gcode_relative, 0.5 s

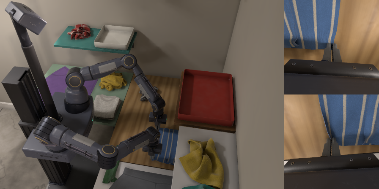R 570 -52 764, 0 0 -100, 100 -6 0, 2. L 574 176 764, 1 0 -100, -100 6 -1, 4. Base. Camera 681 -927 2154, -13 70 -70, 99 16 -2

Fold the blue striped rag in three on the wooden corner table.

T1 G91 G1 X0.1 Y0.6 Z1.8 A0.0 B0.0 C0.0 S6.9
T2 G91 G1 X0.0 Y0.1 Z2.0 A0.0 B0.0 C0.0 S7.0
